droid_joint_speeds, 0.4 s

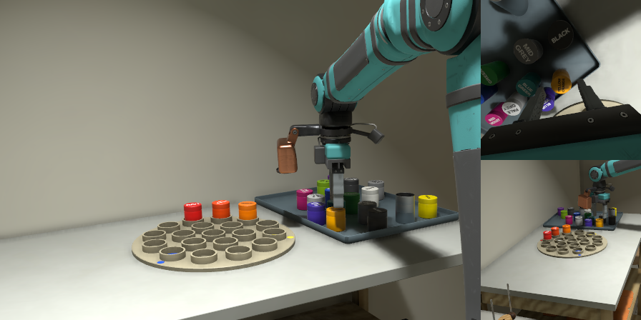R joints 16 6 102 0 72 -79, 685 -173 75, 0 0 -100, -89 45 0, 60. Camera -281 459 362, 91 -39 -17, -40 -92 -5

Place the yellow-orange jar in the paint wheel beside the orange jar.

[0.00, 0.03, 0.09, 0.00, -0.12, 0.00, 0.46]
